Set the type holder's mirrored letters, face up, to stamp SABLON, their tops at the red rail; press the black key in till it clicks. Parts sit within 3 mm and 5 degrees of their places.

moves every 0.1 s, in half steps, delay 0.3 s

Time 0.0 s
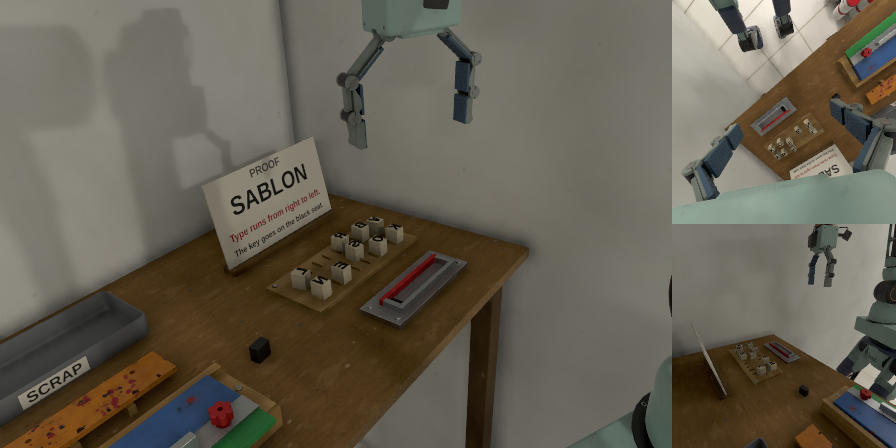C528 R521558414500600500411500454138e570475342

hold
B505500500
B518500500
B533500500
B542500500
B538500500
B526500500
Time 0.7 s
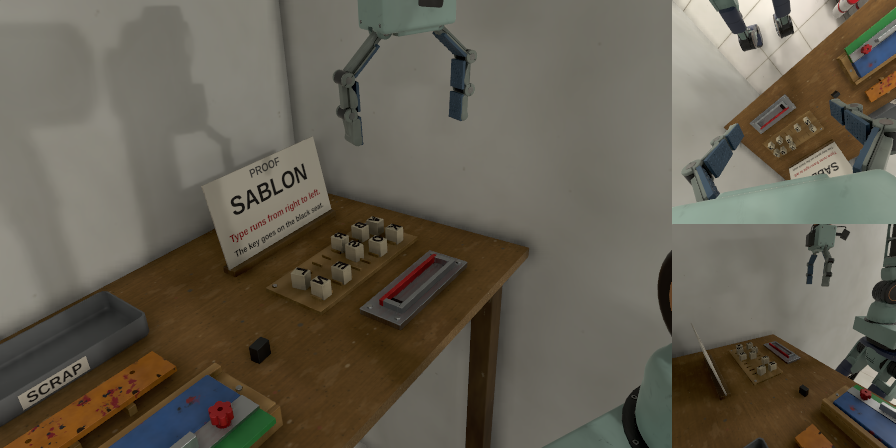C528 R518557420499600501411500454138e567475349

B510500500
hold
hold
hold
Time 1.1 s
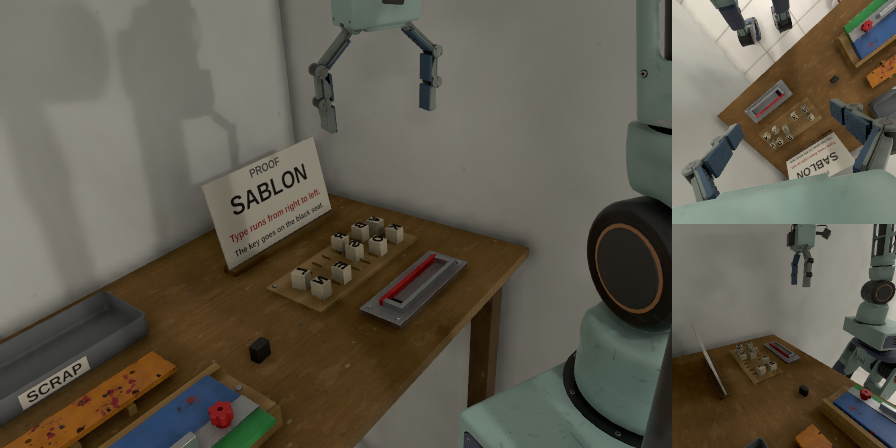C528 R512558432500600500411500454138e561475360

hold
hold
R496508514500498500478
R492520532500496500460
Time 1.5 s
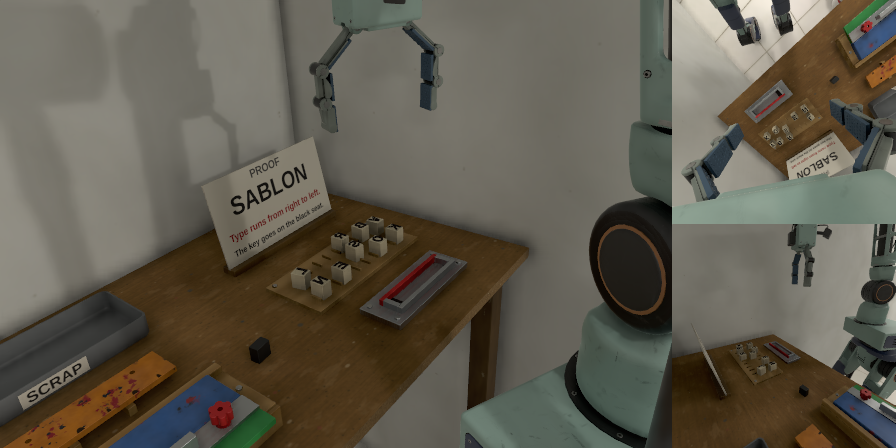C528 R512558431500600500411500454138e561475359

R485538555500494500460
R481552573500490500460
R476560584500486500460
R476562584500484500460
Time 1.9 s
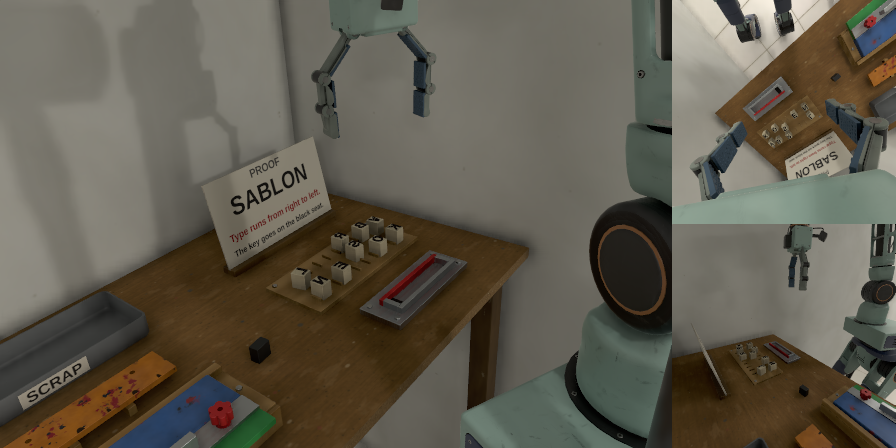C528 R510562437500600500412500452117e559477366

R479566583502484501462
R480570581502484501463
R480574579502482501500
R481580573502482501500
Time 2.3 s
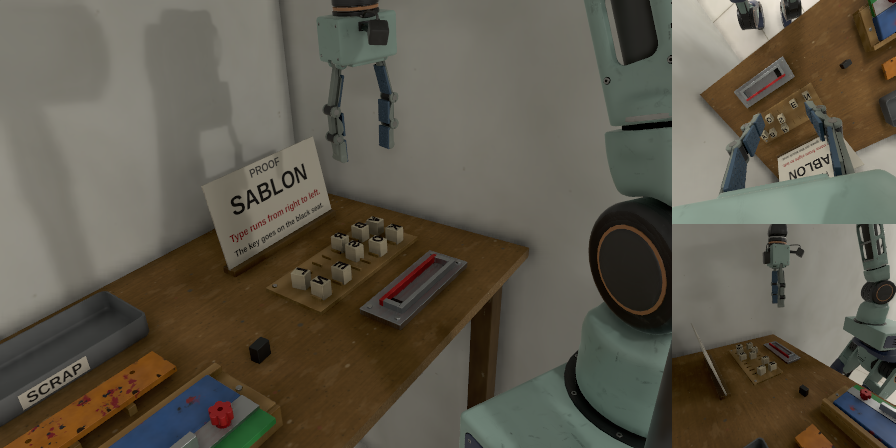C528 R505575455500600499418500442059e553485386

R483586565502484501500
R485588555504486502500
R489584537504488502500
R494574522502492501500
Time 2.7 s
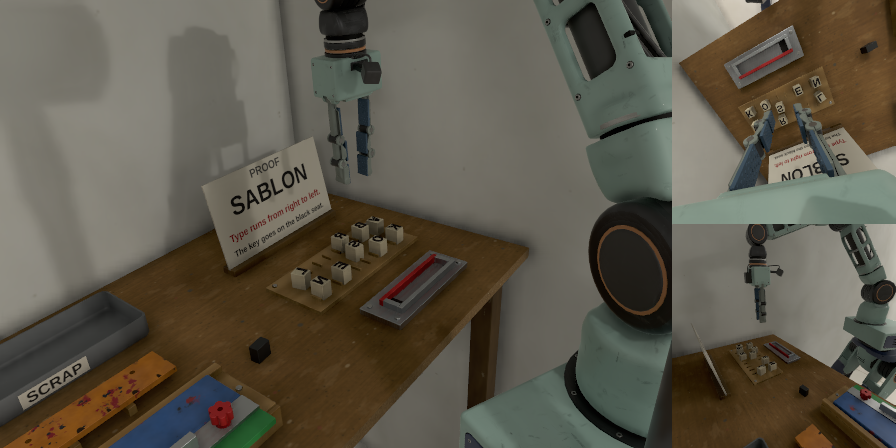C528 R501593471500600499426499432036e548497403

R497552512502496501500
R497532505502498501500
R499514502
hold
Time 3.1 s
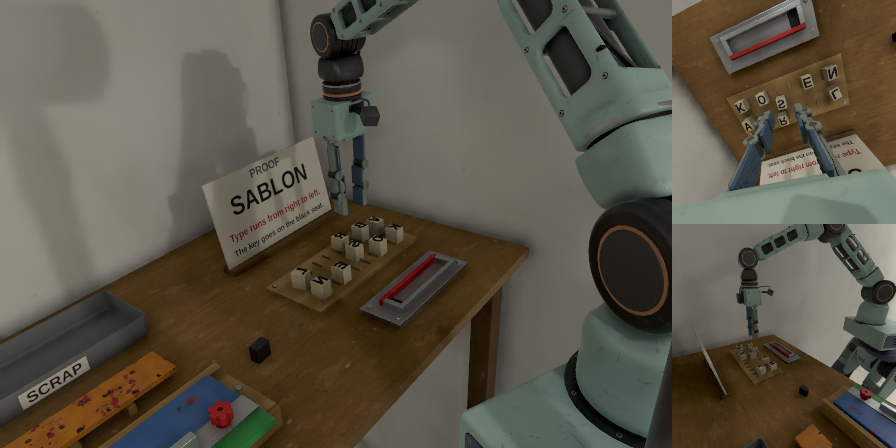C528 R499609478500600499431500428036e545505411

hold
hold
R500512500500500500494
R501526503
R500544504
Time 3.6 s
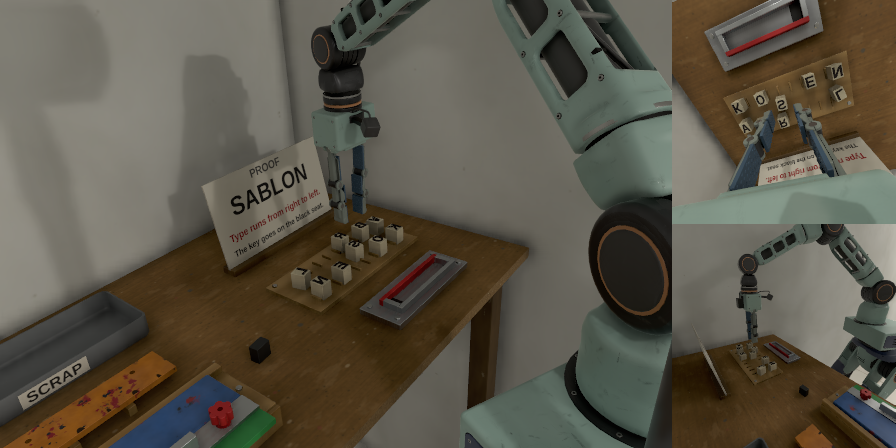C528 R499611478500600500431500427036e545506411

R500554504
R501554503
R501546503
R502538501
